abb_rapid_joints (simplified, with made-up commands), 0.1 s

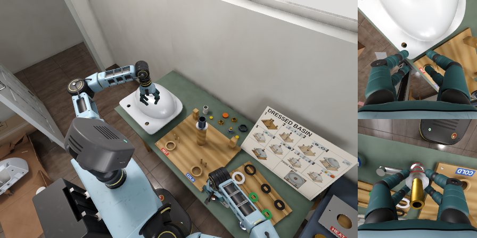R joints 103 60 -124 133 -101 69 152, 336 -197 89, 0 0 -100, -21 98 0, 26, tips 19 -21 130, 19 21 130, -19 22 131, -19 -22 130. L joints 131 80 -122 112 -81 95 -5, 411 371 248, 0 0 -100, 81 -59 0, 33, tips 19 25 131, 19 -25 131, -19 -25 131, -19 25 131. Torso joints 674. Base. Camera 111 -288 1013, 35 47 -81, 74 -67 -7
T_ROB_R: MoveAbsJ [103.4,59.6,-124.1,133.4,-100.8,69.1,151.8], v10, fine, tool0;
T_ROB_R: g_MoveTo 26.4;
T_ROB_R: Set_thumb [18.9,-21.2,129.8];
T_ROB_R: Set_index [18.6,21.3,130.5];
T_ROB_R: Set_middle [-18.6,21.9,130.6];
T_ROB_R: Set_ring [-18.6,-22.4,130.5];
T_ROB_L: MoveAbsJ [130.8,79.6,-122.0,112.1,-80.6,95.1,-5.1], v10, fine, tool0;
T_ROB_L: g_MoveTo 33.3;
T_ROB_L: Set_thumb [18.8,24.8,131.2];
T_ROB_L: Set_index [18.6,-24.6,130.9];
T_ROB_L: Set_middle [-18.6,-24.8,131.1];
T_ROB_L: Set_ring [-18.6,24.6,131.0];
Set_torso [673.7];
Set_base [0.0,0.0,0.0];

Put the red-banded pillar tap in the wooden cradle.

T_ROB_R: MoveAbsJ [106.0,55.2,-119.4,131.9,-93.9,72.1,148.5], v200, fine, tool0;
T_ROB_R: g_MoveTo 11.7;
T_ROB_R: Set_thumb [18.1,-2.3,122.8];
T_ROB_R: Set_index [18.6,-10.4,114.6];
T_ROB_R: Set_middle [-18.6,-10.9,114.6];
T_ROB_R: Set_ring [-18.6,9.6,114.5];
T_ROB_L: MoveAbsJ [130.8,79.7,-122.0,112.0,-80.7,95.1,-5.2], v10, fine, tool0;
T_ROB_L: g_MoveTo 34.0;
T_ROB_L: Set_thumb [18.8,25.0,131.2];
T_ROB_L: Set_index [18.6,-25.5,130.9];
T_ROB_L: Set_middle [-18.6,-24.7,131.1];
T_ROB_L: Set_ring [-18.6,24.9,131.1];
Set_base [0.1,0.0,0.0];
